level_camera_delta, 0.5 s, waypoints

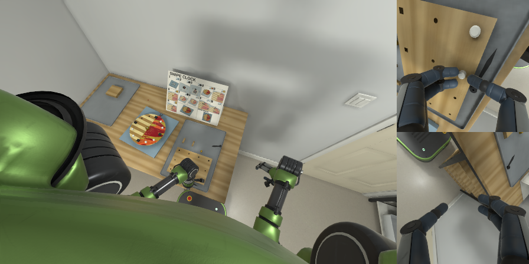R 357 850 182, -25 91 35, -52 -42 74, 56, tips 0 -37 145, 12 36 147, -12 36 147. L -46 956 180, 5 95 30, -17 31 -94, 14, tips 0 16 129, 12 -15 130, -12 -15 130. Base. Camera 1828, 0 89 46, 100 0 0

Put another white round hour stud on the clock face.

R500500500501500501501t500500500i500500500 L500502500500499499498t500498501i500503500m500503500 B500500500
